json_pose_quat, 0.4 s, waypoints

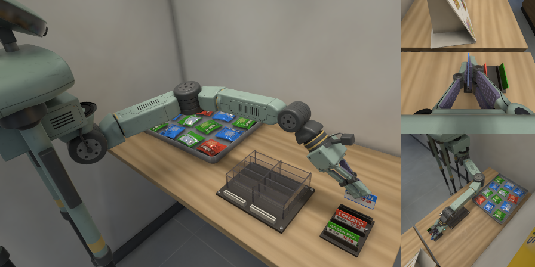R 625 -667 922, 1 -77 -64, -100 -1 0, 1. Base. Camera 40 -764 1438, 55 64 -53, 70 -70 -12
{"arm": {"position": [0.625, -0.667, 0.922], "rotation": [0.296, 0.644, -0.637, 0.302], "gripper": 0.001}, "base": [0.000, 0.000, 0.000]}

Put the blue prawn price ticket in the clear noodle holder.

{"arm": {"position": [0.590, -0.608, 0.971], "rotation": [0.296, 0.644, -0.638, 0.301], "gripper": 0.000}}
